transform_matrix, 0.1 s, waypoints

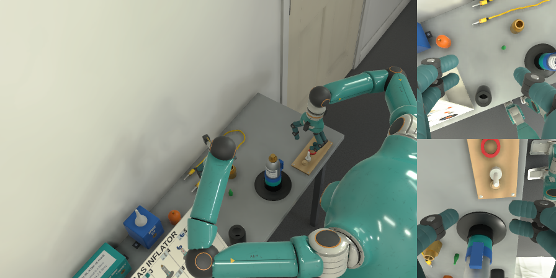R 385 -212 116, 7 18 -98, -100 7 -6, 53, tips 0 -39 139, 12 30 131, -12 31 131. L 498 162 324, 36 -16 -92, -42 -91 0, 62, tips 0 40 146, 12 -39 147, -12 -39 147. Base. Camera -132 773 1637, 44 -42 -80, -78 -61 -11
right matrix: -0.056 -0.996 0.072 0.385 -0.982 0.068 0.175 -0.212 -0.179 -0.061 -0.982 0.116; gripper: 0.053; thumb: 0.000 -0.039 0.139; index: 0.012 0.030 0.131; middle: -0.012 0.031 0.131
left matrix: 0.834 -0.422 0.355 0.498 -0.390 -0.907 -0.161 0.162 0.390 -0.004 -0.921 0.324; gripper: 0.062; thumb: 0.000 0.040 0.146; index: 0.012 -0.039 0.147; middle: -0.012 -0.039 0.147
base: 0.000 0.000 0.000

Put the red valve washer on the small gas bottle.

right matrix: 0.035 -0.999 0.038 0.381 -0.995 -0.031 0.091 -0.247 -0.090 -0.041 -0.995 0.083; gripper: 0.043; thumb: 0.000 -0.031 0.136; index: 0.012 0.027 0.131; middle: -0.012 0.030 0.130
left matrix: 0.831 -0.430 0.354 0.499 -0.399 -0.903 -0.160 0.162 0.389 -0.008 -0.921 0.324; gripper: 0.063; index: 0.012 -0.040 0.147; middle: -0.012 -0.040 0.147
